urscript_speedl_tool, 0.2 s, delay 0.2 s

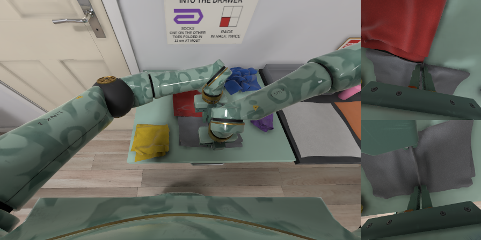R 116 496 181, 0 100 7, 100 -1 7, 6. L 109 496 286, 1 99 -16, 100 0 8, 8. Base. Head 0 60. Camera 1271, 0 87 50, 100 0 0

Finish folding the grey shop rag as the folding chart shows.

speedl(in_tool([-0.014, 0.001, -0.026, 0.02, 0.05, -0.07]), a=5) # right
rq_move(238) # right
speedl(in_tool([-0.019, 0.003, -0.022, -0.01, 0.01, -0.06]), a=5) # left
rq_move(237) # left
set_base([0.000, 0.000, 0.00])
set_head([0.00, 0.00])
